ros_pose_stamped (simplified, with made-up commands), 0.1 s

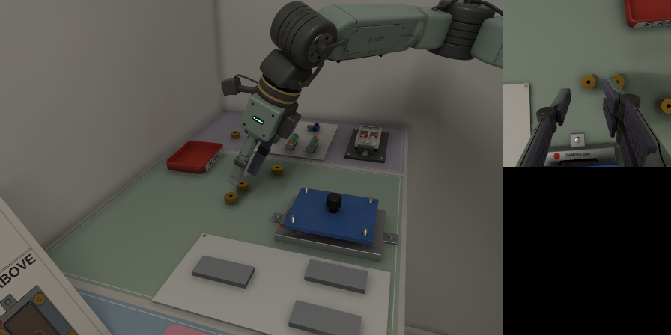R 836 -41 897, 40 -10 -91, -24 -97 0, 41. Camera 709 532 1204, 17 -87 -46, -98 -18 -3
pose: {position: {x: 0.8358, y: -0.0414, z: 0.8972}, orientation: {x: 0.970, y: -0.119, z: 0.209, w: 0.027}}
gripper: {position: 0.0414}

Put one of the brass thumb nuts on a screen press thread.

pose: {position: {x: 0.8418, y: -0.0434, z: 0.8853}, orientation: {x: 0.970, y: -0.119, z: 0.209, w: 0.027}}
